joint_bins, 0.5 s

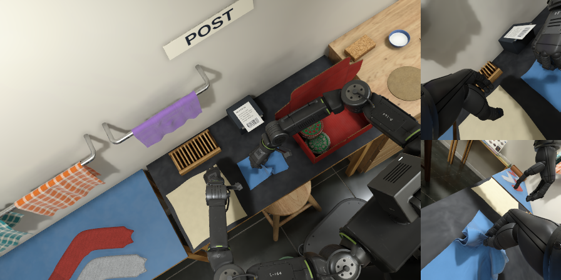R joints 85 11 -105 79 102 -37 -17, 505 112 43, -5 2 -100, 21 98 1, 0, tips 11 32 105, 16 42 105, 4 43 105, -11 39 102, -24 40 91. L joints 110 61 -123 102 -96 36 -155, 560 268 117, -2 -5 -100, -93 36 0, 43, tips 12 -12 105, 18 -68 105, 3 -68 105, -11 -67 102, -23 -69 92. Torso joints 657. Base. Camera 138 340 1502, 38 -10 -92, -67 -72 -19

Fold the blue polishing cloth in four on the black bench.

132 129 130 131 129 125 131 0 128 128 128 128 128 128 128 128 128 128 128 128 128 128 128 128 128 128 128 128 128 128 138 128 128 128 128 128 128 128 128 128 128 128 128 128 128 128 128 128 128 128
